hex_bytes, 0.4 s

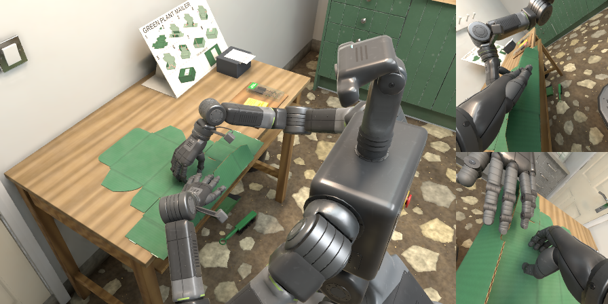R -117 910 852, 0 100 0, -75 0 -66, 40, tips 15 20 124, 22 74 125, 4 75 125, -13 75 121, -28 78 109. L -69 892 702, 4 98 19, -28 20 -94, 28, tips 56 -104 74, 26 -144 97, 5 -150 106, -29 -141 98, -40 -123 85. Base. Camera 1767, 0 69 73, 100 0 0

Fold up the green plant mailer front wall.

8067EC7CC80080080078080080080080080080080080E80680080080080080080079DC0A62789482188AB2C80080080080080080080B7CC7CD8707DA7F9800800800801802802
